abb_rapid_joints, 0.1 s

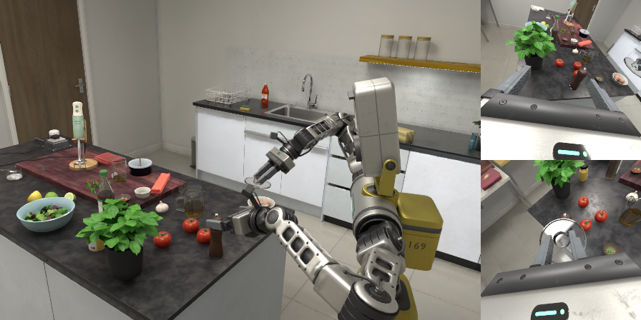R joints 143 60 -118 133 -93 47 46, 422 -123 299, 65 44 -62, 56 -83 0, 31. L joints 138 79 -123 134 -112 31 41, 455 181 305, 78 -53 -34, -56 -83 0, 110. Torso joints 473. Base. Camera 217 1085 831, 21 -91 -36, -97 -24 3
T_ROB_R: MoveAbsJ [143.2,60.2,-117.7,133.1,-93.0,47.1,46.1], vmax, fine, tool0;
T_ROB_R: g_MoveTo 31.1;
T_ROB_L: MoveAbsJ [138.0,78.7,-123.1,134.5,-111.6,30.8,40.6], vmax, fine, tool0;
T_ROB_L: g_MoveTo 110.0;
Set_torso [472.8];
Set_base [0.0,0.0,0.0];

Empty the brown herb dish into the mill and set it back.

T_ROB_R: MoveAbsJ [143.3,60.3,-117.6,133.3,-93.0,47.2,46.2], vmax, fine, tool0;
T_ROB_R: g_MoveTo 21.1;
T_ROB_L: MoveAbsJ [137.9,78.5,-123.0,134.5,-112.0,30.8,41.1], vmax, fine, tool0;
Set_base [0.0,0.0,-5.6];
